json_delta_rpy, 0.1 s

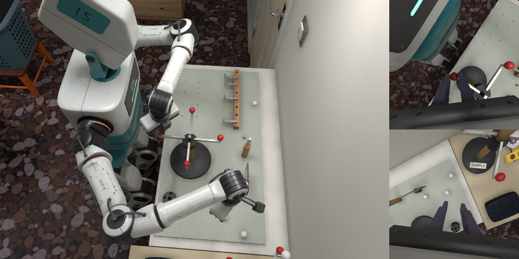R 493 -388 248, 0 0 -100, -57 -82 0, 36. L 241 -105 257, -14 15 -98, 75 66 0, 23. Base. Camera 414 -648 1235, -4 50 -87, 100 6 0

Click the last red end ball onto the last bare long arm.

{"left": {"position": {"x": 0.1, "y": 0.0, "z": -3.0}, "grip": 0.00}}
